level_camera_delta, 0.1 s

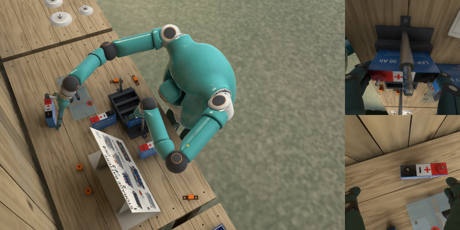R -423 1360 823, -43 90 -11, -24 0 97, 126, tips 0 -93 134, 12 91 135, -12 91 135. L -18 1398 857, -19 93 32, -87 -1 -49, 126, tips 0 76 144, 12 -68 146, -12 -68 146. Base. Camera 1493, 10 84 53, 99 -11 0

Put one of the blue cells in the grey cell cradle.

R477493520500499500500t500500500i500500500m500500500 L500498499500500500500t500501500i500497500m500498500 B500500500
